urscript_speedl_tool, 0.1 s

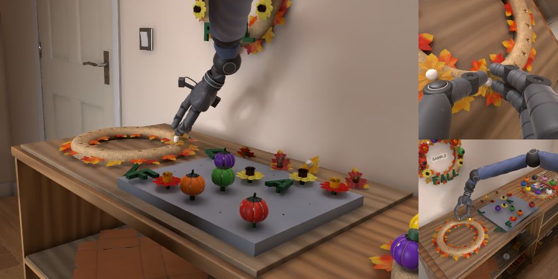R -80 295 1332, -50 80 34, 5 -36 93, 2, tips 0 -12 175, 15 11 177, -15 15 178. Camera 372, 1 24 97, 100 -3 0

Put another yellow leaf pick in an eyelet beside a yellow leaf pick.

speedl(in_tool([-0.001, -0.001, -0.001, 0.00, 0.00, 0.00]), a=5)
rq_move(255)
set_thumb([0.000, 0.010, -0.005])
set_index([0.000, 0.000, 0.000])
set_middle([0.000, 0.000, 0.000])
